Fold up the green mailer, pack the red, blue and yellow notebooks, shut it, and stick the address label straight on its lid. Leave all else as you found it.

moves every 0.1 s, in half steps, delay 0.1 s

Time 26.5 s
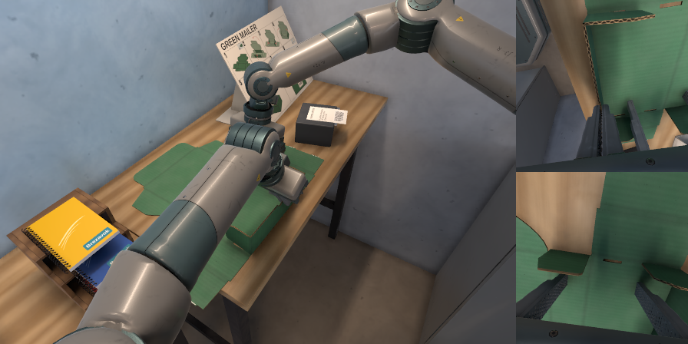C542 R490640395489598483583500444103e578548413 L511630369525588541417497556003e467571261

R452470582534500476500
R495482583
R532490561
R546492532
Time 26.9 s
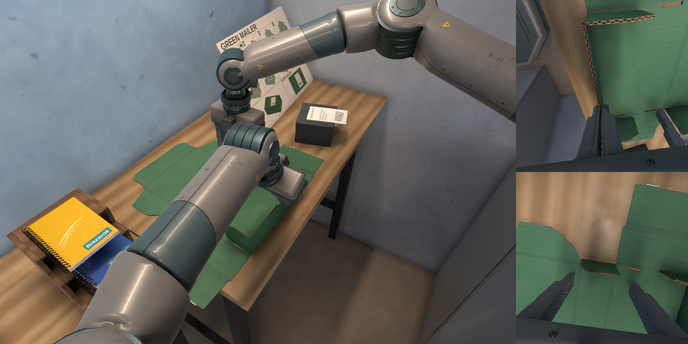C542 R483635407500600498583499445096e567547403 L511630369525588541417498556003e467571262

R537486501e526476512 L506524493
R527476486
R525462482
R532456477500500500497
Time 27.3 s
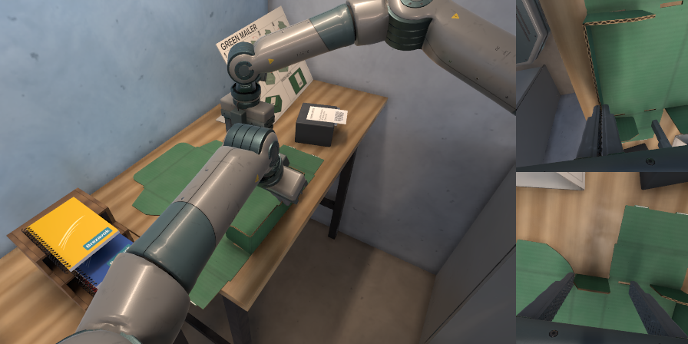C542 R490632410499600500583501444097e573541407 L511630369525588541417497556002e467571261

R542458471
R551464466499500496495e539484519
R554474462e538494522
R560492460498500494493
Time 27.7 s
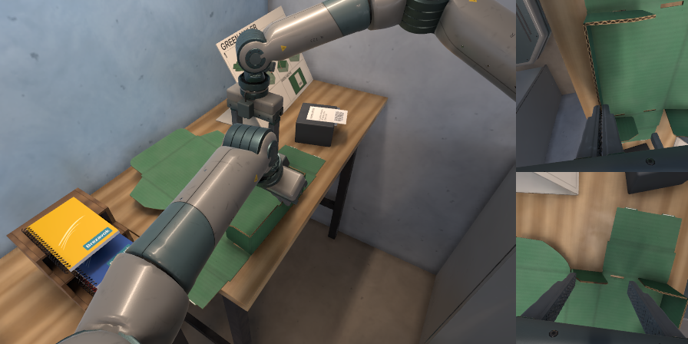C542 R494625407497600502583503444091e578536408 L511630369526588541418498557003e467571261

R560504460
R558518461495500493493
R549526466
R539530474
